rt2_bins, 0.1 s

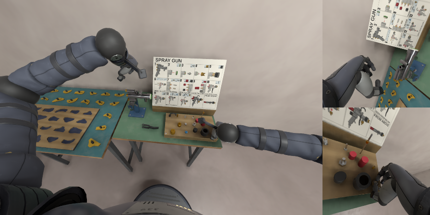R 459 -249 837, 0 0 -100, 88 -48 0, 5, tips 18 31 106, 18 60 108, 6 43 71, -10 40 63, -21 39 57. L 548 227 1123, 17 50 -85, -94 33 0, 18, tips 17 -24 106, 17 -70 107, 6 -43 75, -10 -40 66, -22 -39 60. Base. Camera 128 10 1395, 67 8 -74, 12 -99 0

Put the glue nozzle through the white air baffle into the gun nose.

0 128 128 129 128 128 128 255 128 128 128 128 128 128 128 128 128 128 128 128 128 128 128 128 128 128 128 128 128 209 128 128 128 128 128 128 128 128 128 128 128 128 128 128 128 128 128 128
